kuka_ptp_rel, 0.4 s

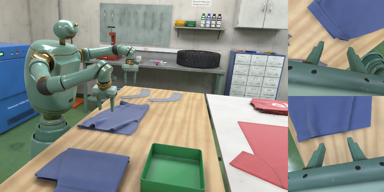R joints 80 52 -45 75 134 -138 -19, 570 -390 139, -1 21 -98, 100 1 0, 54. L joints 115 30 -96 90 131 -94 34, 565 100 174, 7 -20 -98, -80 -59 6, 57. Torso joints 232. Base. Camera 951 -1411 525, -17 94 -28, 98 20 5

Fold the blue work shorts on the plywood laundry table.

R: PTP_REL {A1 -1.71, A2 -2.90, A3 0.59, A4 -1.63, A5 -5.64, A6 1.99, A7 -2.03}
L: PTP_REL {A1 2.47, A2 -1.61, A3 -4.48, A4 1.80, A5 -0.77, A6 2.01, A7 16.50}
L: GRIP(53.8)
